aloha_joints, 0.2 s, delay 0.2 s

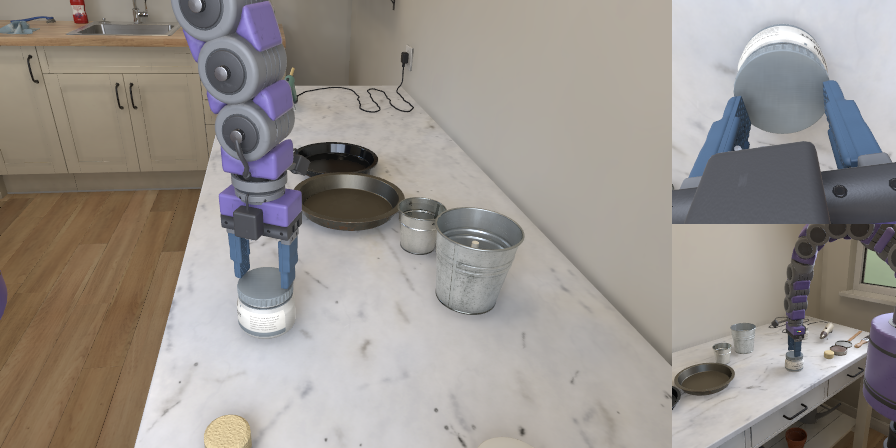R joints 6 19 -22 25 56 9 92, 506 84 89, 0 0 -100, -93 38 0, 60. Torso joints 272. Base. Camera 561 -482 487, 7 87 -49, 100 -6 3
[0.113, 0.325, -0.383, 0.434, 0.980, 0.161, 1.598, 0.64, 0.272, 0.000, 0.000, 0.000]

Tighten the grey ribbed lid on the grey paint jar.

[0.121, 0.333, -0.386, 0.430, 0.974, 0.156, 1.606, 0.64, 0.272, 0.000, 0.000, 0.000]
